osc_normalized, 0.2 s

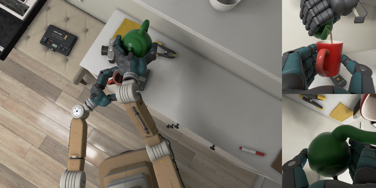R 788 -250 333, 81 -32 -49, 29 95 -13, 131, tips 0 -80 181, 43 76 184, 14 76 184, -14 76 184, -43 76 184. L 696 -143 190, 42 -90 9, -91 -42 0, 69, tips 0 49 180, 43 -45 184, 14 -45 184, -14 -45 184, -43 -45 184. Camera 439 -185 1289, 14 -3 -99, -24 -97 0

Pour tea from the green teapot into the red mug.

[0.001, 0.001, -0.010, 0.026, 0.018, -0.001, -0.49, 0.000, 0.000, 0.000, 0.000, 0.000, 0.000, 0.000, 0.000, 0.000, 0.000, 0.000, 0.000, 0.000, 0.000, 0.000, 0.000, 0.000, 0.000, 0.000, 0.000, 0.000, 0.31, 0.000, 0.000, 0.000, 0.000, 0.000, 0.000, 0.000, 0.000, 0.000, 0.000, 0.000, 0.000, 0.000, 0.000, 0.000]
